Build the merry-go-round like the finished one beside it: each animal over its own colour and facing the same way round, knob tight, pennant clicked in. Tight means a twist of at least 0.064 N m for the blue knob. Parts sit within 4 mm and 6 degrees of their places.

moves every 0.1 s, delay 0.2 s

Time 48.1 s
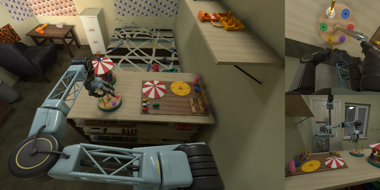C552 R423677386509600502596491526003t500485675i530595676m500511678r470595677e426602269

R500505500
R500504500
hold
hold
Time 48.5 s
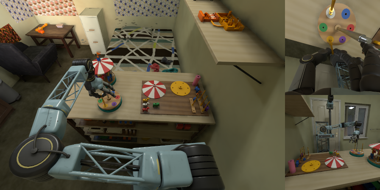C552 R424679386509600502596491526003t500485675i530595676m500511678r470595677e426602270

R501503500
R501506500t500506498m500491497
Rt500502499m500497499
R500501500500499500500t500499500m500500499
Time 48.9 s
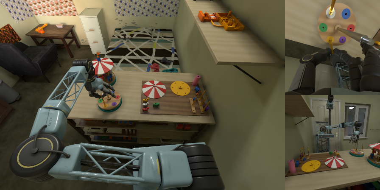C552 R424680386509600503596491526003t500485675i530595676m500511678r470595677e426603270

Rm500500499
Rt500499500m500501500
Rt500499500
Rt500497500m500503500
